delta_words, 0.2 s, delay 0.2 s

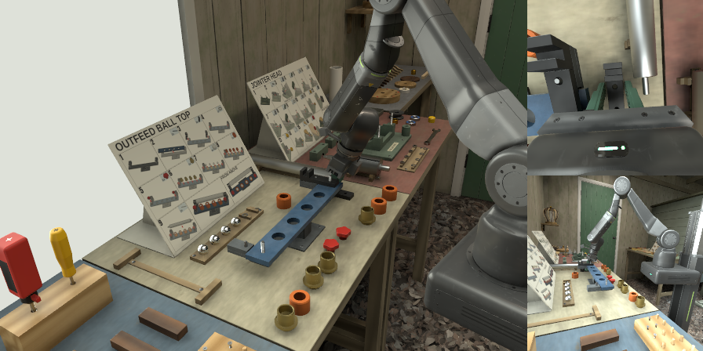R 173 612 1148, -28 94 19, 56 0 83, 35. Base. Camera 633, -2 44 90, 100 4 0

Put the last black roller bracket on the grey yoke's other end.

R down 3 tipaway 0 close 16 B500500500
